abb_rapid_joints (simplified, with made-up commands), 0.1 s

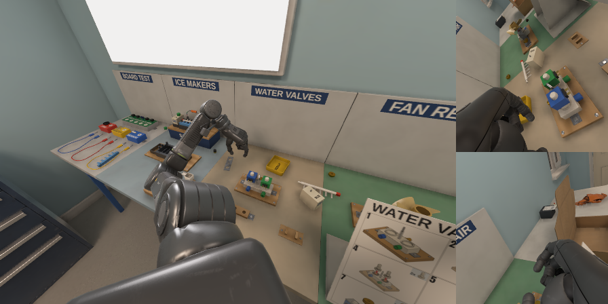R joints 79 12 -59 95 23 -84 120, 606 57 333, 49 66 -57, 80 -60 0, 19, tips 17 23 106, 17 71 108, 6 43 74, -10 40 66, -21 39 59. L joints -30 50 72 102 92 -100 -59, 225 580 151, 10 10 -99, -78 62 -1, 27, tips 15 -17 124, 15 -76 126, 6 -44 74, -10 -40 66, -22 -39 59. Torso joints 296. Base. Head 72 38. Camera 36 86 579, 22 75 -62, 95 -30 -4
T_ROB_R: MoveAbsJ [78.8,11.5,-58.5,94.6,23.1,-84.2,120.5], v10, fine, tool0;
T_ROB_R: g_MoveTo 19.3;
T_ROB_R: Set_thumb [16.8,22.9,106.1];
T_ROB_R: Set_index [16.9,71.1,107.7];
T_ROB_R: Set_middle [6.2,43.4,74.3];
T_ROB_R: Set_ring [-9.5,40.4,65.8];
T_ROB_R: Set_little [-21.3,39.4,59.2];
T_ROB_L: MoveAbsJ [-30.3,50.3,71.9,102.3,91.6,-99.7,-59.4], v10, fine, tool0;
T_ROB_L: g_MoveTo 27.2;
T_ROB_L: Set_thumb [15.2,-17.5,124.5];
T_ROB_L: Set_index [14.8,-75.7,125.6];
T_ROB_L: Set_middle [6.2,-43.7,73.9];
T_ROB_L: Set_ring [-10.0,-39.7,65.9];
T_ROB_L: Set_little [-21.6,-39.3,59.2];
Set_torso [295.8];
Set_base [0.0,0.0,0.0];
Set_head [72.3,37.5];

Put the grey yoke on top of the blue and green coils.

T_ROB_R: g_MoveTo 19.5;
T_ROB_R: Set_thumb [16.7,22.8,106.1];
T_ROB_R: Set_middle [6.2,43.5,74.4];
T_ROB_R: Set_ring [-9.5,40.6,65.8];
T_ROB_R: Set_little [-20.7,39.2,58.7];
T_ROB_L: MoveAbsJ [-33.5,53.2,74.6,88.5,92.0,-101.1,-66.8], v600, fine, tool0;
T_ROB_L: g_MoveTo 26.8;
T_ROB_L: Set_thumb [15.7,-17.3,124.5];
T_ROB_L: Set_index [14.7,-75.4,125.6];
T_ROB_L: Set_middle [6.2,-43.7,73.8];
T_ROB_L: Set_ring [-10.1,-40.0,65.4];
T_ROB_L: Set_little [-20.8,-38.8,59.4];
Set_base [0.1,0.0,0.0];
Set_head [72.2,37.5];
